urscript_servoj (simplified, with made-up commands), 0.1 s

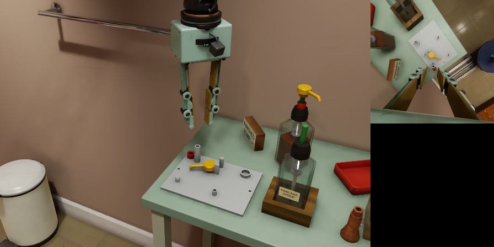R joints -54 48 85 -1 47 100, 560 715 139, 1 0 -100, -72 -69 0, 38. Torso joints 164. Camera 872 -13 600, -37 77 -52, 90 43 0
servoj([-0.9358, 0.8414, 1.4774, -0.0098, 0.8217, 1.7454])
rq_move(200)
set_torso([0.164])

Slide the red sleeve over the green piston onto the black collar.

servoj([-0.9602, 0.8719, 1.5181, 0.0057, 0.7535, 1.5670])
